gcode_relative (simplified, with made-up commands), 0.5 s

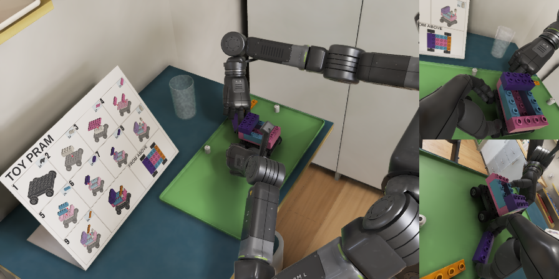R 574 -105 21, 13 11 -99, -69 72 0, 58, tips 15 11 124, 24 84 125, 7 84 125, -9 40 59, -21 41 54. L 467 -3 41, 9 -76 -64, -97 -21 10, 44, tips 16 -17 124, 24 -77 125, 6 -76 125, -10 -40 66, -21 -39 59. Base. Camera -26 767 1034, 44 -54 -71, -82 -57 -8

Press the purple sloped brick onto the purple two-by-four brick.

T1 G91 G1 X11.0 Y16.6 Z79.8 A-0.2 B0.1 C-14.6 S43.9
T1 M100 (ring) -0.9 1.7 -1.9
T1 M100 (little) -0.4 1.2 -2.5
T2 G91 G1 X0.0 Y0.0 Z0.0 A0.0 B0.0 C0.0 S45.3
T2 M100 (thumb) -1.1 0.1 -0.5
